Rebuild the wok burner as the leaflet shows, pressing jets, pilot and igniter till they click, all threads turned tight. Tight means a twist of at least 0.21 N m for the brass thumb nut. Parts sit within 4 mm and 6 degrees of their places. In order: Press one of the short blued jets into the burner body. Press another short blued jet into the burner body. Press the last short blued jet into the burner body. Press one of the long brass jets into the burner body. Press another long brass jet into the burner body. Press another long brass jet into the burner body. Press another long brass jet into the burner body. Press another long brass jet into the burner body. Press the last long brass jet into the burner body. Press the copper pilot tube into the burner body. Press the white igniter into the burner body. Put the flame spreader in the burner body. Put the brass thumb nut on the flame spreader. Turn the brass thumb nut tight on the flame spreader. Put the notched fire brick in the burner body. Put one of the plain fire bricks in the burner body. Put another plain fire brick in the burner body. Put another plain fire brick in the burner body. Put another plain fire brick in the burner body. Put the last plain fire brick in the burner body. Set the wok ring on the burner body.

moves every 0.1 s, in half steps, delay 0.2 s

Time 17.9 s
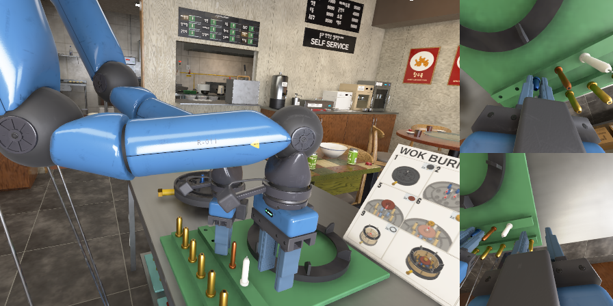C515 R517573339500600500545500410036e438516330 L497590379500600500477500403012e428505411

hold
L500480500
L500460503
L497454514
L496456531500502500500
L494464566500504500500
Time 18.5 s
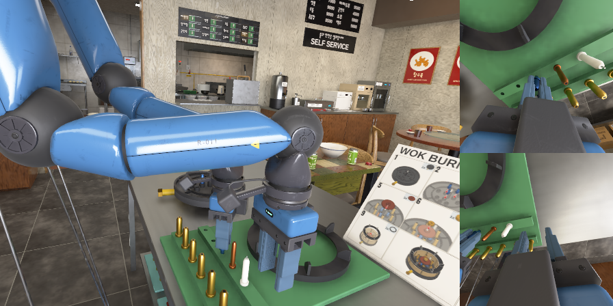C515 R518573339500600500545500410036e438516330 L497586379500600500477500403012e427506412

L492472599500504500500
L490480617501506501500
L490484623501506501500
L490488626501506501500
L490488626503506500500
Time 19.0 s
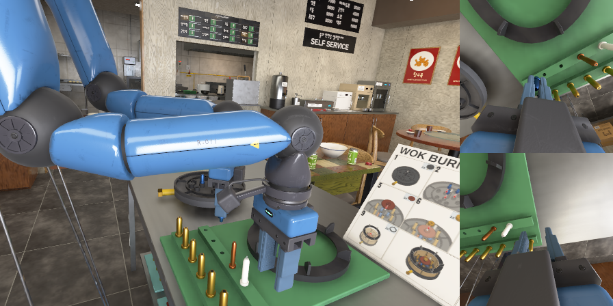C515 R517573339500600500545500410036e438516330 L495577399500600499474499404012e418511422

L488488624501506499500
L488490624500506500500
L490492626501506501500
L490494626503506500500
L490500623503506500500
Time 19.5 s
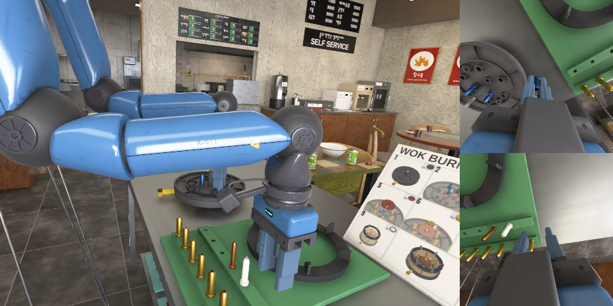C515 R517573339500600500545500410036e438516330 L492573433500600499468499405012e412514432

L491506613503506500500
L494514580
L497520547500502500500
L498514521
L500504506
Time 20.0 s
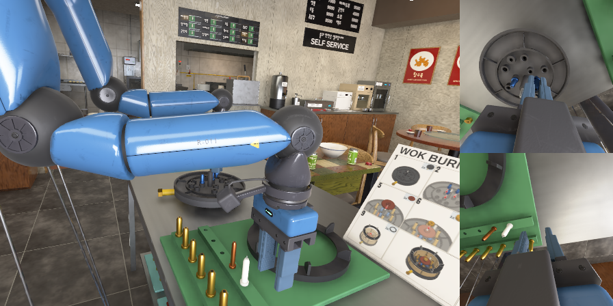C515 R517573339500600500545500410036e438516330 L489574463500600499463499407012e412513439

L500500500
hold
L500504500
L500522500503502500500
L501540501
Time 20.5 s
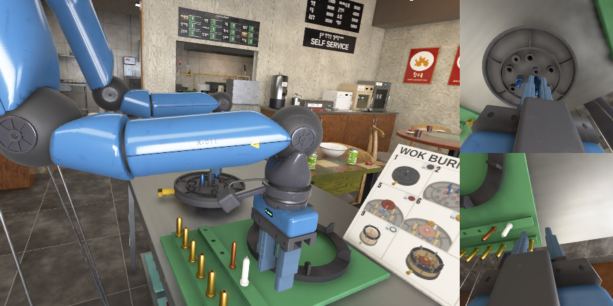C515 R517573339500600500545500410036e438516330 L489576465500600499463499407012e413513440

L500540500
L500532500
L500526500
L500520500
L500506500
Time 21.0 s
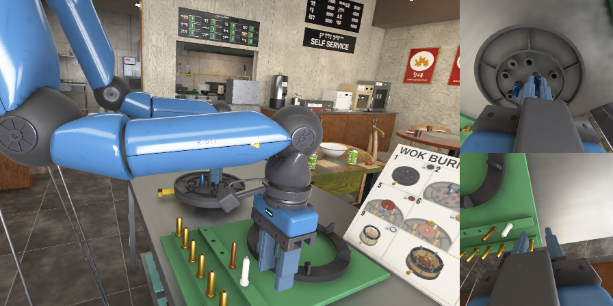C515 R517573339500600500545500410036e438516331 L489585466500600500462500407012e414513441

L500494500
L500492500
hold
hold
hold
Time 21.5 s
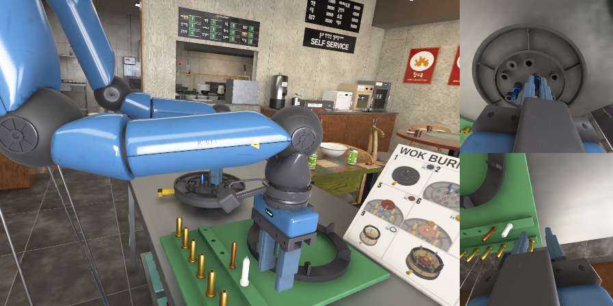C515 R518573339500600500545500410036e438516330 L489585466500600500462500407012e414513440

R482504498 L500496500
R460510499 L500498500500500500511
R432518498 L500500500
R417522496 L500496500
R428520497 L500476500
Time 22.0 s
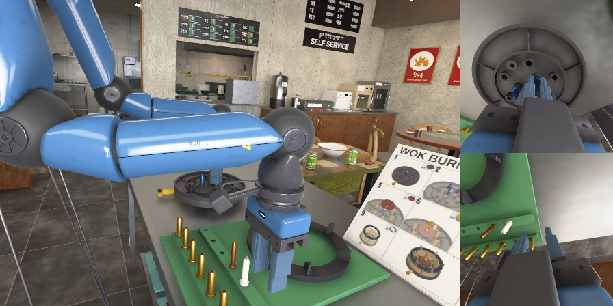C515 R513574339500600500545500410036e434516330 L489585466500600500462500407012e414513441

R450514500 L499454499
R476508501 L500444500
L500448500
L500468500
R500500500
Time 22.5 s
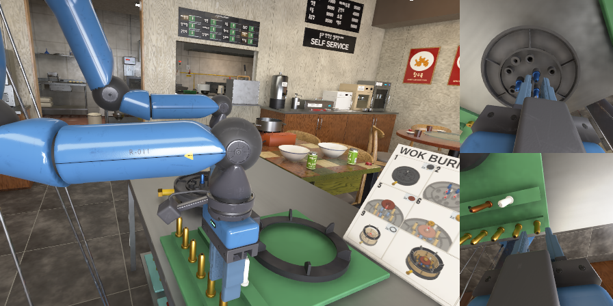C515 R498578338500600500545500410036e418518328 L489577466500600500462500407023e413513440

hold
hold
R499520499
R500542497
R501552499
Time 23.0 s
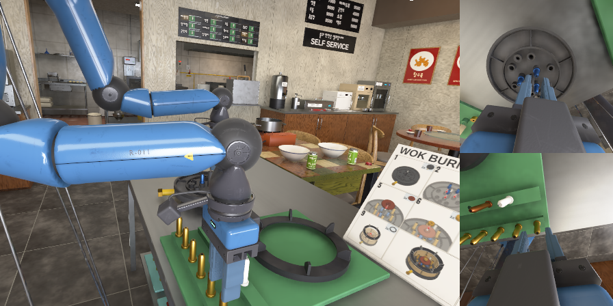C515 R498579338500600500545500410036e418518328 L489573466500600500462500407023e413513440

R500548500500500500464
R500530500
R500512500
hold
hold
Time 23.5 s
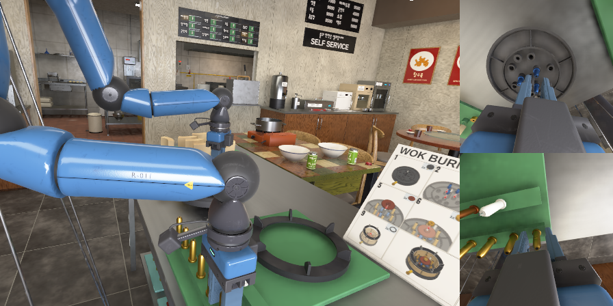C515 R498590338500600500545500410032e419518329 L489573466500600500462500407023e413513440

hold
hold
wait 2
R500480500 L499486499
R499462501 L499474499
R500448511500502500500 L500472500
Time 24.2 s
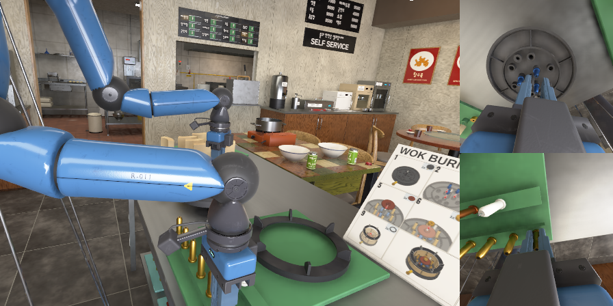C515 R498590338500600500545500410013e419518329 L489572466500600500462500407023e413513440

R502440526500504500500 L500474500
R507440557500512500500 L500484500
R510444587501518501500 L499494501
R514450602501522501500
R514452608501524501500
